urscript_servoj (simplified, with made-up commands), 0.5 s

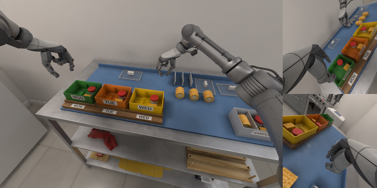R joints 71 40 -42 73 98 -82 -42, 744 -136 100, 0 2 -100, 9 100 1, 13, tips 17 37 133, 26 68 135, 7 65 134, -11 43 71. L joints 84 94 -69 123 99 -54 16, 586 326 214, 0 0 -100, -82 58 0, 28, tips 14 -20 134, 16 -82 135, 7 -47 80, -11 -44 71. Torso joints 632. Base. Head 0 42. Camera 140 1 487, 74 0 -67, 0 -100 0
right: servoj([1.2375, 0.7020, -0.7365, 1.2716, 1.7190, -1.4245, -0.7406])
right: rq_move(223)
right: set_thumb([0.017, 0.037, 0.133])
right: set_index([0.026, 0.068, 0.135])
right: set_middle([0.007, 0.065, 0.134])
right: set_ring([-0.011, 0.043, 0.071])
left: servoj([1.4601, 1.6363, -1.2018, 2.1389, 1.7309, -0.9483, 0.2729])
left: rq_move(185)
left: set_thumb([0.014, -0.020, 0.134])
left: set_index([0.016, -0.082, 0.135])
left: set_middle([0.007, -0.047, 0.080])
left: set_ring([-0.011, -0.044, 0.071])
set_torso([0.632])
set_base([0.000, 0.000, 0.0000])
set_head([-0.0016, 0.7316])

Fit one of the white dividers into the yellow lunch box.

right: servoj([1.2456, 0.7085, -0.6975, 1.0579, 1.7236, -1.4396, -0.8787])
right: rq_move(204)
right: set_thumb([0.015, 0.032, 0.135])
right: set_index([0.026, 0.069, 0.136])
right: set_middle([0.007, 0.069, 0.135])
right: set_ring([-0.011, 0.043, 0.072])
left: servoj([1.4598, 1.6365, -1.2021, 2.1398, 1.7303, -0.9480, 0.2734])
left: rq_move(186)
set_base([0.000, 0.000, 0.0002])
